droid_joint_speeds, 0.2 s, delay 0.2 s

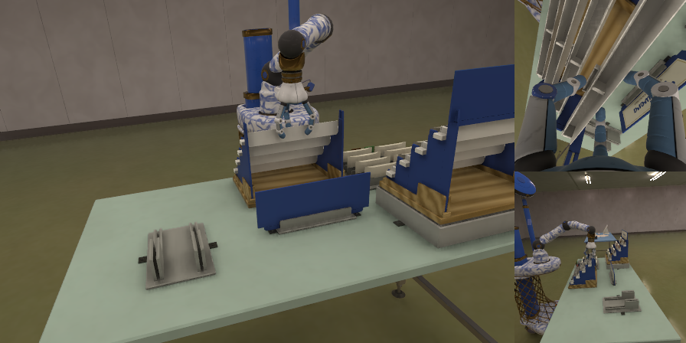R joints -23 58 -69 77 50 83 -43, 571 -121 215, -8 1 -100, 100 -2 -8, 67, tips 0 -32 148, 40 23 147, -39 23 146. Torso joints 522. Base. Camera 1552 -500 492, -90 24 -36, 28 96 -7

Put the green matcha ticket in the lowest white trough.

[0.00, -0.03, -0.01, -0.02, -0.02, 0.03, 0.01, 0.57, 0.000, 0.014, 0.001, -0.014, -0.011, 0.003, 0.014, -0.011, 0.003, 0.000, 0.000, 0.000, 0.00]
